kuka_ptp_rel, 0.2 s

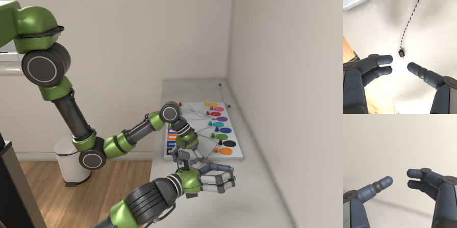R joints -15 -1 123 41 -46 33, 630 -42 1178, 98 12 18, 4 -93 36, 25, tips 0 -21 130, 12 21 131, -12 21 130. L joints 9 6 117 22 -89 155, 520 243 952, -3 -4 -100, 92 -39 -2, 26, tips 0 22 130, 12 -21 130, -12 -21 131. Torso joints 648. Base. Camera 493 -530 1629, -3 87 -50, 100 2 -3

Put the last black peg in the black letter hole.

R: PTP_REL {A1 -0.46, A2 0.18, A3 -0.17, A4 -0.63, A5 0.15, A6 0.38}
R: GRIP(25.4)
L: PTP_REL {A1 0.44, A2 0.05, A3 -0.24, A4 0.37, A5 0.03, A6 -0.31}
L: GRIP(25.7)
SET_base({forward -0.3, left -19.3, turn_left 0.02})
